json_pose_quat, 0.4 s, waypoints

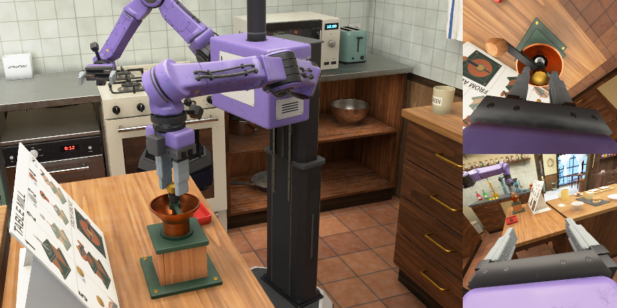R 467 -368 242, 48 88 -7, 88 -48 1, 94. L 612 500 210, 0 0 -100, -24 97 0, 39. Base. Camera 1027 1376 650, -50 -79 -36, -84 54 -2
{"right": {"position": [0.467, -0.368, 0.242], "rotation": [0.343, -0.626, -0.378, -0.589], "gripper": 0.094}, "left": {"position": [0.612, 0.500, 0.210], "rotation": [0.001, -0.121, 0.993, 0.002], "gripper": 0.039}, "base": [0.000, 0.000, 0.000]}

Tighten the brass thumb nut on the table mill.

{"left": {"position": [0.613, 0.500, 0.210], "rotation": [0.000, -0.163, 0.987, 0.002], "gripper": 0.000}}
